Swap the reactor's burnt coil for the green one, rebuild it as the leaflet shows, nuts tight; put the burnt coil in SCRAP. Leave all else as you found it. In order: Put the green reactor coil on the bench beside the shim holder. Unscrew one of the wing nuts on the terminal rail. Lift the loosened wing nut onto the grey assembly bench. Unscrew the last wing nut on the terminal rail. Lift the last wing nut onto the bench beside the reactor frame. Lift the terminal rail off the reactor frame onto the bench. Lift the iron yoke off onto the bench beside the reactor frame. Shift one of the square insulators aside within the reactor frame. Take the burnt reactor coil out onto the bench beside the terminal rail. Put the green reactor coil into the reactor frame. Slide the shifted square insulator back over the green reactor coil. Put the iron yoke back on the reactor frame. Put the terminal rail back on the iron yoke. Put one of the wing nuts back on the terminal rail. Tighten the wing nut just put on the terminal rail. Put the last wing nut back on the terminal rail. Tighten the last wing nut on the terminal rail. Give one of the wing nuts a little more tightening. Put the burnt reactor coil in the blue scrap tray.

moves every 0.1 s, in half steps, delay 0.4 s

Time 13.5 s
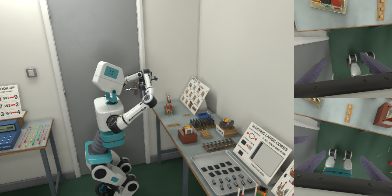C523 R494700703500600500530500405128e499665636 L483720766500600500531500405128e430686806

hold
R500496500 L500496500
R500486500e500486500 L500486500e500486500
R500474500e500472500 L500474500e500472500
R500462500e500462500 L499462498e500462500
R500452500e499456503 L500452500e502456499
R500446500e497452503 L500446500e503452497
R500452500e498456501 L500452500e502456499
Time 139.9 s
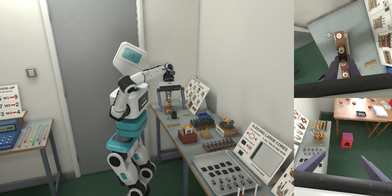C523 R533650561506577436400500491128e468606560 L546726800500600500600500498029e472657788

hold
L500502500502500499515
L500502500502500499514
hold
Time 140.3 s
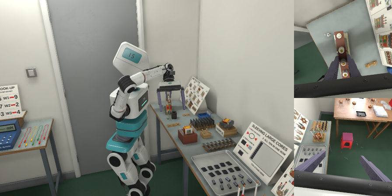C523 R533650561506577436400500491128e468606560 L546729800500600499600500498029e472657788

hold
hold
hold
hold
hold
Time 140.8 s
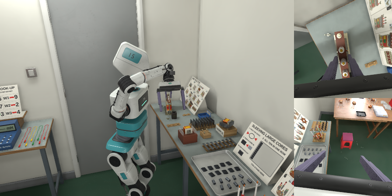C523 R533650561506577436400500491128e468606560 L546729799500600500600500498045e472657788

L500466500
L500430500
L499408496501502502500
L498402490501508502500e511492500
L496416467498530501500e503484497
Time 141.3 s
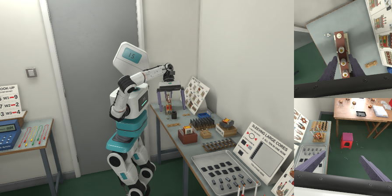C523 R533650561506577436400500491128e468606560 L546728799500600500600500498043e472657788

L492442443498554501497e494466491
L490480426501568502500e486476493
L492512419500574500500
L491536418498576501500
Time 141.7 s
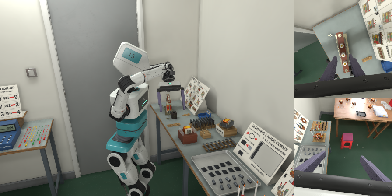C523 R533650561506577436400500491128e468606560 L546708798500600500600500493043e472655787

L489548418496576501497
L489556418498576501500
L491560418498574501500
L491570422498570501500
